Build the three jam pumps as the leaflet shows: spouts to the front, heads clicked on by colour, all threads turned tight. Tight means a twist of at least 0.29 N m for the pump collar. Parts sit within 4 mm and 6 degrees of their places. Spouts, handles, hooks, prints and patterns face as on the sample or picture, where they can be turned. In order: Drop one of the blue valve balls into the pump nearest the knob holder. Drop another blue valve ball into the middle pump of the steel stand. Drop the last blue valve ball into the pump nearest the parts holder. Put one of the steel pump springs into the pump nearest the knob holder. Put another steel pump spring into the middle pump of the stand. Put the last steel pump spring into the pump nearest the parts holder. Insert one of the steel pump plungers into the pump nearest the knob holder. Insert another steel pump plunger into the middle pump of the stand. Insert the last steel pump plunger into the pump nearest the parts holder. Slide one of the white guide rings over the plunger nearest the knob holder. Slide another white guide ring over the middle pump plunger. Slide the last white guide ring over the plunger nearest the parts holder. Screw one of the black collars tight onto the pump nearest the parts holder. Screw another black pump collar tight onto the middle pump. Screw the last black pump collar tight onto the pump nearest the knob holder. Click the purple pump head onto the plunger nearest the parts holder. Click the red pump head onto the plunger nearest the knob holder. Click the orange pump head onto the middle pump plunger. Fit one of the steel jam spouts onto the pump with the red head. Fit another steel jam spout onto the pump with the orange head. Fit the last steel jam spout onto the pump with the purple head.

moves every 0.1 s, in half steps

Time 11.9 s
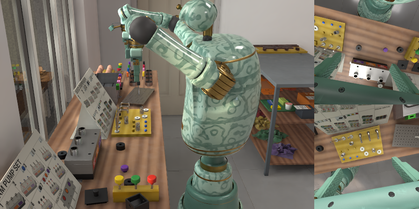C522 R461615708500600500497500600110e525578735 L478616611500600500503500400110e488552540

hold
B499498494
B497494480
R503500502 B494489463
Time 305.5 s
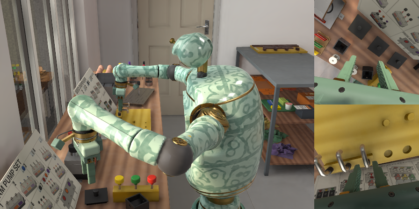C522 R449690701494600501502501400027e524637703 L449650472501600500454500589047e510611438

R498530499
R498522499
R500510500
hold
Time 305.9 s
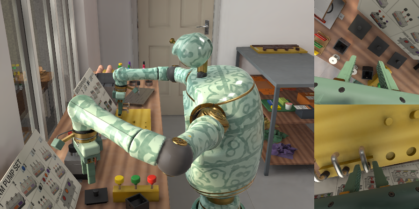C522 R448694701494600501502501400027e524639702 L449650472501600500454500589047e510611438

hold
R501500498500500500473
hold
hold
hold
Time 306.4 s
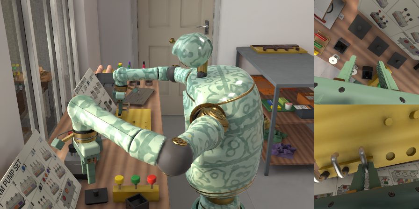C522 R449694701494600501502501400010e524639702 L449650472501600500454500589047e510611438

hold
hold
R502482501
R503464500
R505452494
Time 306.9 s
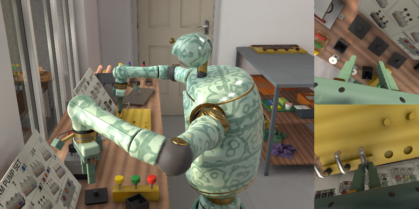C522 R449691701494600501502501400010e524638703 L449650472501600500454500589047e510611438

R502448484
R497444458
R492444427
R488450409500500497500
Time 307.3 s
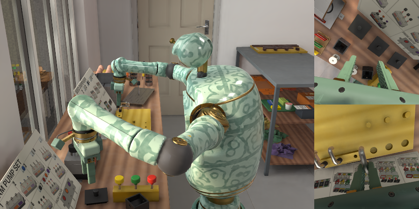C522 R448679692493600501502501400010e522635702 L449650472501600500454500589047e510611438

R488458402
R488464399500500497500
R488466396
R486470395500500497500
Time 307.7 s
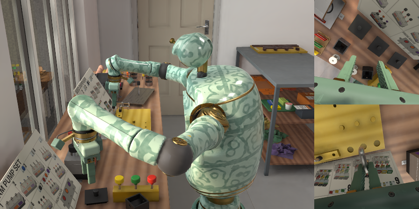C522 R444671670495600501501501400010e511633698 L449650472501600500454500589047e510611438

R487474393
R487476393
R487478393498500499500
R487482393500500497500
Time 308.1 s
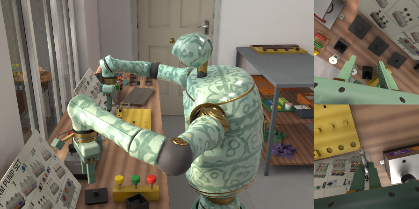C522 R440665643496600501501501400010e497630688 L449650472501600500454500589047e510611438

R486486395500498497500
R486488395
R487488393498500499500
R487492393
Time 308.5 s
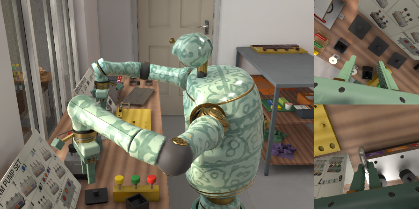C522 R437662619498600501502501400010e484626674 L449650472501600500454500589047e510611438

R486496392498500499500
R487500390
R486502392
R487508393500500500500
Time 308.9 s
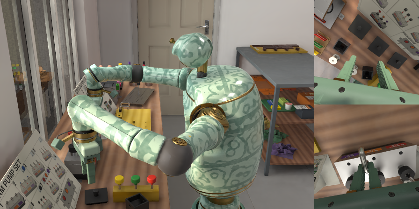C522 R434663598499600501502501400010e474624655 L449650472501600500454500589047e510611438

R487514393498500499500
R486522398
R488528406
R491526431500500500500
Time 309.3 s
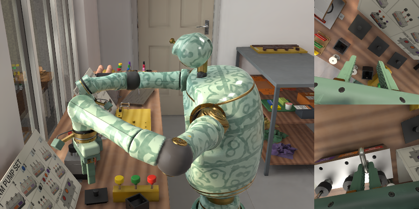C522 R430668573500600501502501400010e469625634 L449650472501600500454500589047e510611438

R495520456
R497510480
R498502496497500500500
hold
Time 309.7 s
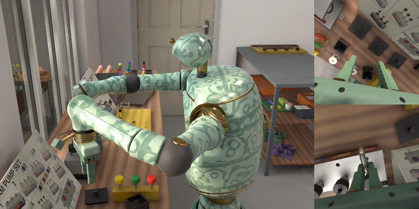C522 R429670569501600501502501400010e469627627 L449650472501600500454500589047e510611438

hold
R502500501
hold
R502504501
R502514501
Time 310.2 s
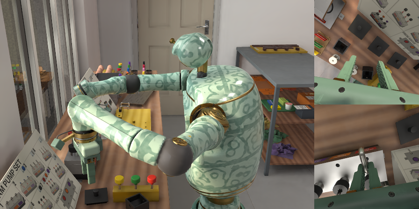C522 R430671569500600500502500400010e469627628 L449650472501600500454500589047e510611438

R500524500
R500528500
R502528501
R502524501
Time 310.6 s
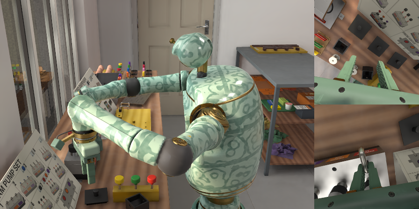C522 R429677569501600501502501400010e470631628 L449650472501600500454500589047e510611438

R502524501
R500526500
R500526500
R500526500
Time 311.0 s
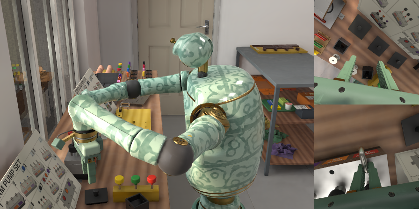C522 R430680570500600500502500400010e470634628 L449650472501600500454500589047e510611438

R500530500
R500532500
R500526500
R500512500
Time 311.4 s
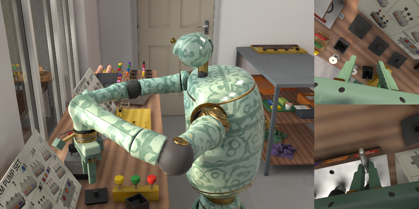C522 R430680570500600501502501400010e470634628 L449650472501600500454500589047e510611438

R500506500
hold
hold
hold
hold
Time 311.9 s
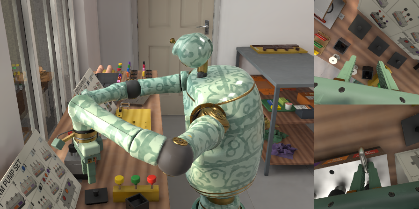C522 R430680570500600501502501400010e470634628 L449650472501600500454500589047e510611438

R500506500500500500518
hold
hold
hold
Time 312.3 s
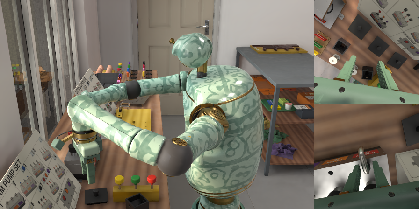C522 R429681569501600501502501400028e470635628 L449650472501600500454500589047e510611438

R503488500500500500500
R502472501
R501462506
R502458514
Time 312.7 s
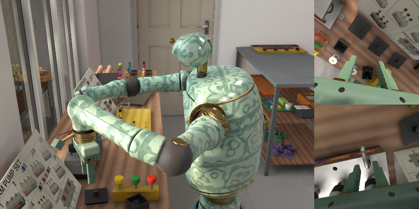C522 R429675570501600501502501400028e470631628 L449650472501600500454500589047e510611438

R505462536
R509470569
R512482591500500500500
R514488602
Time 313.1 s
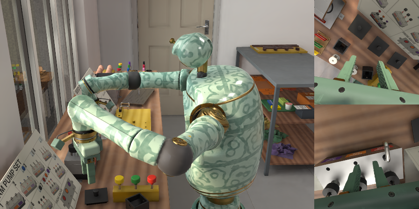C522 R431670586500600501502501400028e470628642 L449650472501600500454500589047e510611438

R514490608502500501500
R514494608
R514498608500500500500
R513500610499500502500
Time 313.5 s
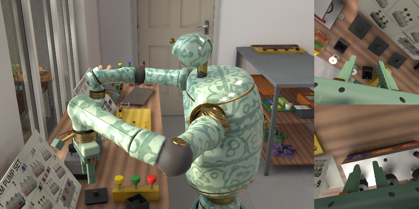C522 R435668610498600500502500400028e477628663 L449650472501600500454500589047e510611438

R513500610
R516502609502500501500
R514504608
R514506608
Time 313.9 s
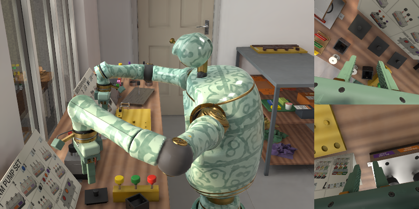C522 R438669634497600501502501400028e488630680 L449650472501600500454500589047e510611438

R513506607500500500500e559516559
R513508607e557518550
R513510607502500501500
R513510607500500503500
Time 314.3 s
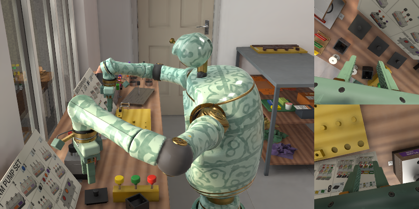C522 R441671655497600500502500400028e501633692 L449650472501600500454500589047e510611438

R514512605500500503500
R514516605
R513518607502500501500
R512518604500500503500
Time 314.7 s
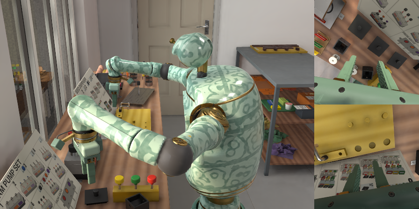C522 R444675681495600500503500400028e514635699 L449650472501600500454500589047e510611438

R512520604
R512524604
R514530602503500502500
R513532597502500504500
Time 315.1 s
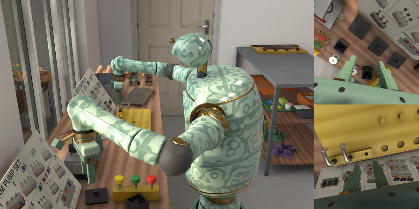C522 R447681704494600501503501400028e521635702 L449650472501600500454500589047e510611438

R510530580
R507524555
R503514530
R502504511
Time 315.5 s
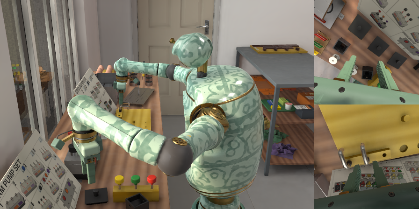C522 R449685715494600500503501400028e523637702 L449650472501600500454500589047e510611438

hold
hold
hold
R500510500
R500520500
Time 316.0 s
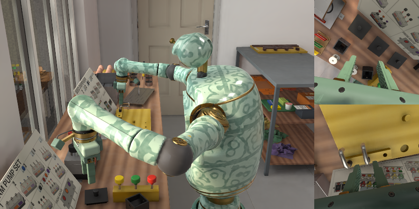C522 R449686715493600501503501400028e523637702 L449650472501600500454500589047e510611438

R498528499
R498532499
R498530499
R500522500
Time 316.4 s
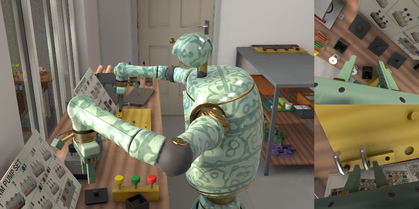C522 R448693715494600501503501400028e523639702 L449650472501600500454500589047e510611438

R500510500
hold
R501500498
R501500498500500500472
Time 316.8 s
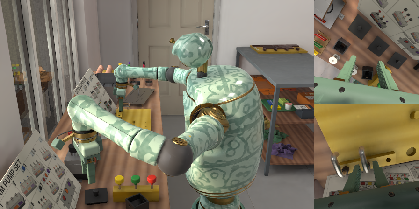C522 R448694715493600501503501400028e523640702 L449650472501600500454500589047e510611438

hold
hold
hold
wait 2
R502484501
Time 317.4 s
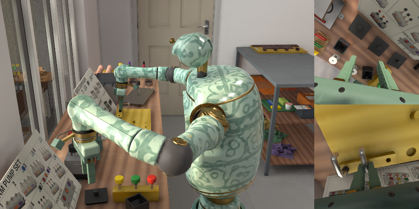C522 R448694715494600501503501400010e523640702 L449650472501600500454500589047e510611438

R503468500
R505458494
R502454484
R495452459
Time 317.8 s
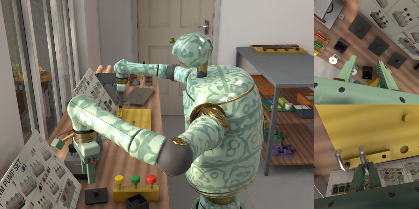C522 R449686713493600501503501400011e523637702 L449650472501600500454500589047e510611438

R491454431
R489456414500500497500
R488460409
R486464405
